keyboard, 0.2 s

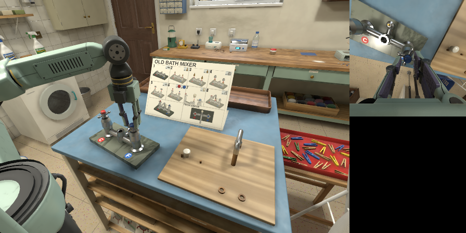R -168 350 501, 0 100 0, 99 0 -15, 30. Base. Camera 508, -2 56 83, 100 4 0

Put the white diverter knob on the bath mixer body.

> d1 r14 w1 e1
